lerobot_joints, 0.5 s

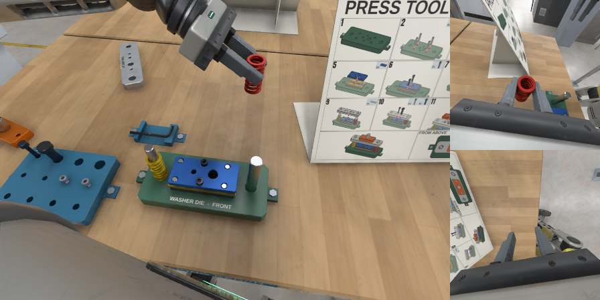R joints 135 80 -107 132 -66 105 119, 280 -300 217, 1 0 -100, -91 -42 -1, 41. L joints 94 59 -96 109 135 -44 125, 436 88 183, 8 -84 -54, -100 -9 -1, 30. Torso joints 404. Base. Head 20 54. Camera 108 25 407, 55 20 -81, 34 -94 0
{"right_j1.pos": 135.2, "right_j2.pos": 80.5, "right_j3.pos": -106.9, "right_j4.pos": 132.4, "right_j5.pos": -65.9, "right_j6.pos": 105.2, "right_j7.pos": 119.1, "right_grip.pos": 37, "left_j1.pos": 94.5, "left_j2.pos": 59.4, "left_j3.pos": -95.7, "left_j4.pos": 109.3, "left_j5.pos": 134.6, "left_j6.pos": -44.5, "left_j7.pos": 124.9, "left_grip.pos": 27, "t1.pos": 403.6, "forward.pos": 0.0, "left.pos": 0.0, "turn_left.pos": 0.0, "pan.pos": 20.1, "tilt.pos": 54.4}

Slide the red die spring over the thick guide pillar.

{"right_j1.pos": 135.4, "right_j2.pos": 80.3, "right_j3.pos": -106.7, "right_j4.pos": 132.2, "right_j5.pos": -65.6, "right_j6.pos": 105.4, "right_j7.pos": 119.1, "right_grip.pos": 37, "left_j1.pos": 98.7, "left_j2.pos": 61.5, "left_j3.pos": -95.9, "left_j4.pos": 127.5, "left_j5.pos": 136.0, "left_j6.pos": -45.0, "left_j7.pos": 127.5, "left_grip.pos": 18, "t1.pos": 401.5, "forward.pos": 0.0, "left.pos": 0.0, "turn_left.pos": 0.0, "pan.pos": 20.1, "tilt.pos": 54.4}
